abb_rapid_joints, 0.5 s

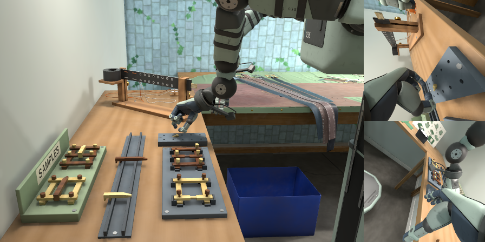R joints 104 76 46 131 30 2 -115, 328 -208 68, -1 0 -100, 36 93 -1, 81, tips 13 -10 103, 18 89 104, 3 90 105, -11 90 102. L joints 101 -15 41 99 38 48 -51, 484 -58 41, 54 31 -78, -51 86 -1, 10, tips 14 -23 91, 15 -54 91, 5 -37 62, -8 -34 55. Torso joints 818. Base. Camera 440 859 399, 3 -94 -34, -100 -3 1
T_ROB_R: MoveAbsJ [104.4,76.5,46.0,131.2,30.4,1.9,-115.0], vmax, fine, tool0;
T_ROB_R: g_MoveTo 80.6;
T_ROB_R: Set_thumb [12.5,-10.4,103.3];
T_ROB_R: Set_index [17.7,89.0,104.3];
T_ROB_R: Set_middle [3.3,89.6,105.3];
T_ROB_R: Set_ring [-10.5,89.9,102.2];
T_ROB_L: MoveAbsJ [101.2,-15.1,40.9,98.5,38.2,47.8,-51.1], vmax, fine, tool0;
T_ROB_L: g_MoveTo 9.9;
T_ROB_L: Set_thumb [14.2,-22.8,90.6];
T_ROB_L: Set_index [14.8,-53.8,91.4];
T_ROB_L: Set_middle [5.1,-36.7,62.2];
T_ROB_L: Set_ring [-8.3,-33.7,55.3];
Set_torso [818.1];
Set_base [0.0,0.0,0.0];

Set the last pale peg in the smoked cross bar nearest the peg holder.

T_ROB_L: MoveAbsJ [99.2,-16.5,39.6,96.9,38.6,49.4,-51.0], vmax, fine, tool0;
T_ROB_L: g_MoveTo 7.0;
T_ROB_L: Set_thumb [14.3,-24.6,90.5];
T_ROB_L: Set_index [14.4,-53.5,91.8];
T_ROB_L: Set_middle [5.1,-36.7,63.2];
T_ROB_L: Set_ring [-8.3,-33.7,56.3];
